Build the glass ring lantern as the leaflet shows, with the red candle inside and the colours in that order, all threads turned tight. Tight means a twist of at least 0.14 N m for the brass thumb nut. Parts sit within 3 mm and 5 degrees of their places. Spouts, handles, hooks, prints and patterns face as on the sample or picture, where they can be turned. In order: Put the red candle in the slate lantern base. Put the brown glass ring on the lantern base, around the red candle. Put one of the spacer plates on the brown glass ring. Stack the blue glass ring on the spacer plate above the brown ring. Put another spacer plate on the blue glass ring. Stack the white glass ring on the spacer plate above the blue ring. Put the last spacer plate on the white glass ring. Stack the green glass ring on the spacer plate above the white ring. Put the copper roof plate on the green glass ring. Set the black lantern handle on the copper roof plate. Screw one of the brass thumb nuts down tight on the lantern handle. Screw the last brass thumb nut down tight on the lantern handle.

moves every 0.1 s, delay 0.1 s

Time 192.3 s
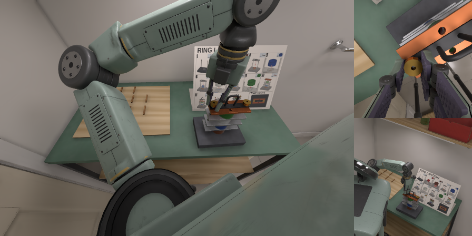C552 R532569322500600500582500443023e448541317 E473552

R501501501500557500500e501504503
R501501501500556500500e500501501
R501501500500557500500e499497498
R501501500500557500500e499497498
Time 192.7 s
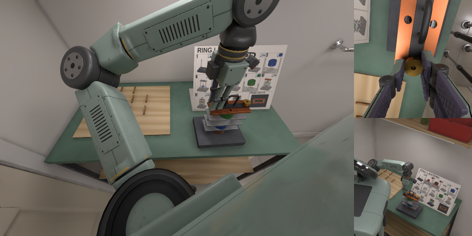C552 R532570322500600500514500401023e448541317 E473552

R501501500499557500500e501501501
R501501500499557500500e500501501
R501501499500557500500e500500500
R501500499500556500500e500498499
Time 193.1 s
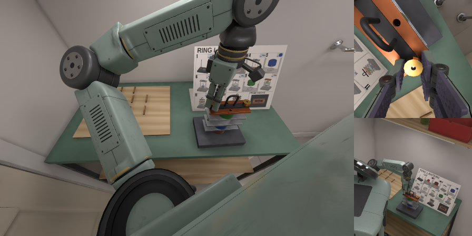C552 R532570322500600500436500423023e448541317 E473552

R501500499499556500500e500500500
R501500499499556500500e501503502
R500500499499556500500e500501501
R500500499499557500500e500499500
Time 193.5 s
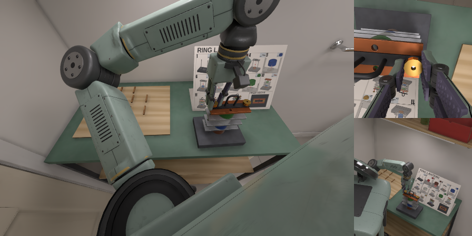C552 R533569322500600500401500484023e449541317 E473552

R500500499500556500500e500498499
R500500499500553500500e501501501
R500500499500533500500
R499500499500513500500e500500500
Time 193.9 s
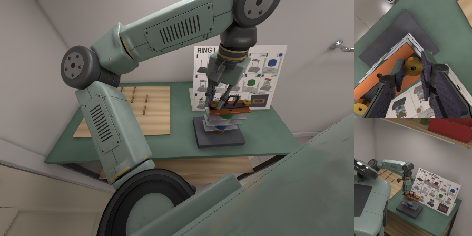C552 R533570322500600500420500560023e449541317 E473552

hold
hold
R500500500500500500500
hold
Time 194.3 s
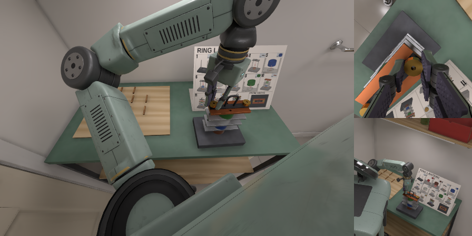C552 R533570322500600500428500569023e448542317 E473552

hold
hold
R499500499500488500510
R499500499500475501508
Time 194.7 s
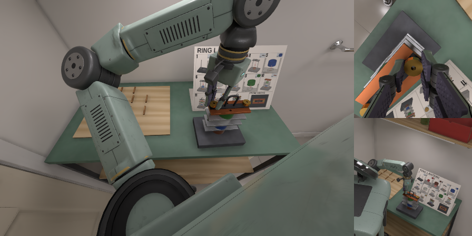C552 R533570322500600500428500569023e448542317 E473552

R499500499499460501500
R500499500500450500500
R500500500500445499500e495485487
R500500500500443500500e498496496
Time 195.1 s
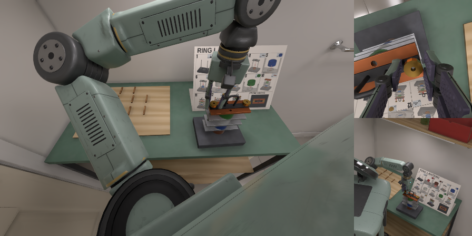C552 R532570322499600500401500514031e447533311 E473552

R500500501500443500500e499501500
R500500501501444500500e499500499
R500500500501444500500e499503501
R500500500500444500500e499500499
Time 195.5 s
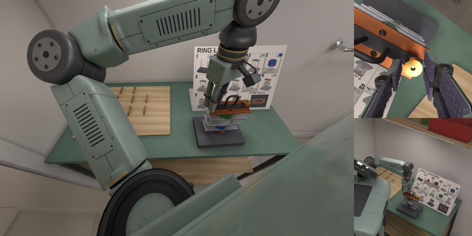C552 R532570322500600500423500436031e446532310 E473552

R500500500500444500500e499500500
R499500500500443500500e499500500
R500500500500444500500e499501500
R500500500500444500500e499500499
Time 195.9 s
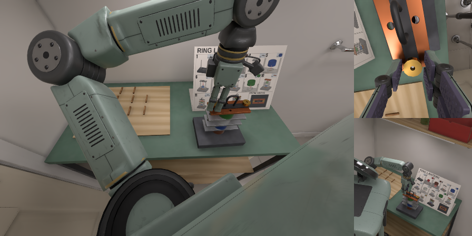C552 R532570322500600500496500400031e446532310 E473552

R500500500501444500500e499501501
R499500500501443500500e499499499
R499500500500443500500e499500500
R500500500500444500500e500499499
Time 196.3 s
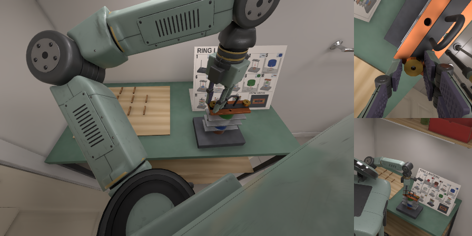C552 R532570322500600501570500429031e445532310 E473552

R500500500500444500500e500500500
R500500499500444500500e500499499
R500499499501444500500e500501501
R500500500501443500500e500499499
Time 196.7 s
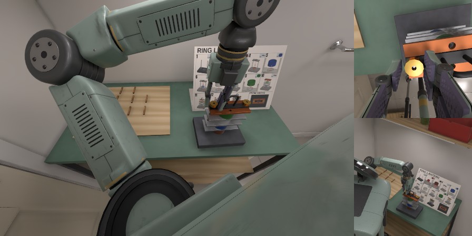C552 R532570322500600500600500493031e446532309 E473552

R500500500500444500500e500500500
R500500500500448500500e500501502
R500500500500466500500
R500500500500487500500
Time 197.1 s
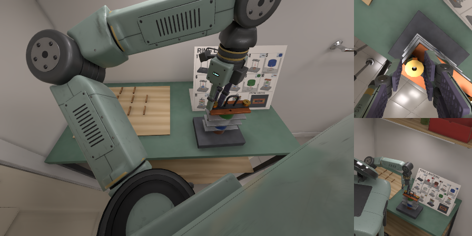C552 R532570322499600501570500572031e446532310 E473552

hold
hold
R500500500500512500487e501511508
R500500500500525500500
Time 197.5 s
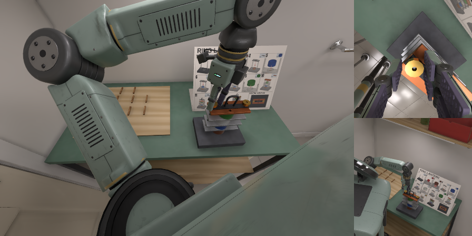C552 R532570322499600501567500574031e446531309 E473552

R500501500500540500500
R500501500500550500500e505520515
R500501500499555500500e504514510
R500501500499557501500e503508506
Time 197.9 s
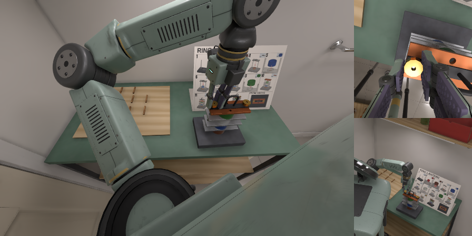C552 R532570322500600501598499521024e447539315 E473552

R500501500500556500493e501503502
R500501500500557500500e500501501
R500501500500557500504e499498498
R500501500499557500500e500500500
